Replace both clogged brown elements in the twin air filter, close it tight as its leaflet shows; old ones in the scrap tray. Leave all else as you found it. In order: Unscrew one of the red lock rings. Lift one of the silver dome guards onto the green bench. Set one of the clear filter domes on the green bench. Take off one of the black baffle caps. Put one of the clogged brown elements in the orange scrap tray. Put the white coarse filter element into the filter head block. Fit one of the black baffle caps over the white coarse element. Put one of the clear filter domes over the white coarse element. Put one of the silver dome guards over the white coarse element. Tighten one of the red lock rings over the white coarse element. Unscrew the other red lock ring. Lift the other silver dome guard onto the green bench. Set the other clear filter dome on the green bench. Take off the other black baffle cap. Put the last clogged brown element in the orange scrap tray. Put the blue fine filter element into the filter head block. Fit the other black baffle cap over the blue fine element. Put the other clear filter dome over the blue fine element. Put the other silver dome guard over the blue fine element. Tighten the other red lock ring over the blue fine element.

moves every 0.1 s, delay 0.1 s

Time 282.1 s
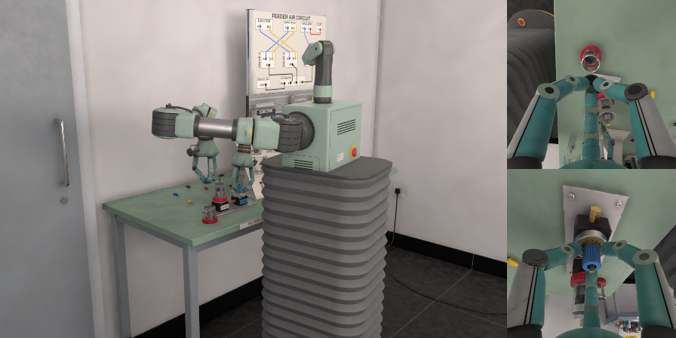C514 R482640743488597477544485411032t500475647i521512646m479512647e550591792 L453616690500600500400500507007t500511646i511494646m490494646e431554624

R501482499e495492501 L502499501t503476484
R501468500e495483504 L505499506t503476484
R505459502501500500500 L509499514t503476485i466518471
R521463509503499498500 L515498526t503476485
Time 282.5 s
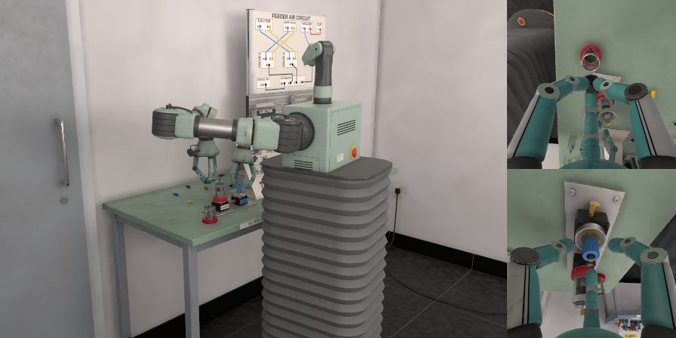C514 R483633743487597477544485411052t500466647i529517647m471517647e549586793 L454617692500600500400500507007t500511646i511494646m490494646e431554626

R540475516506500497500 L522498537t503476485
R555488522507500496500 L528499548t503476485
R562496525508500495500 L532499555t503476485
R564499527508500495500 L534499558t503476485
